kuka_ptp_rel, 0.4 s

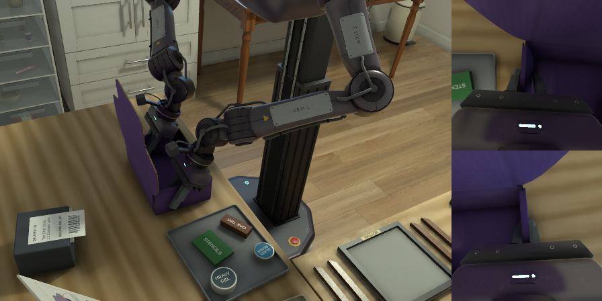R joints 48 5 -91 73 -43 -62 131, 475 69 821, 49 -2 -87, -4 -100 1, 9. L joints 0 49 -29 99 -27 -41 70, 487 287 831, 50 -2 -86, -4 -100 0, 26. Torso joints 843. Base. Camera 788 1008 1623, -41 -66 -63, -88 48 7

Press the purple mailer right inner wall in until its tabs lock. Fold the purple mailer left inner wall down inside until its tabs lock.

R: PTP_REL {A1 0.01, A2 0.07, A3 -0.01, A4 0.08, A5 0.01, A6 0.01, A7 0.01}
R: GRIP(0.0)
L: PTP_REL {A1 -0.11, A2 0.22, A3 0.24, A4 0.05, A5 -0.33, A6 0.19, A7 0.18}
L: GRIP(0.0)
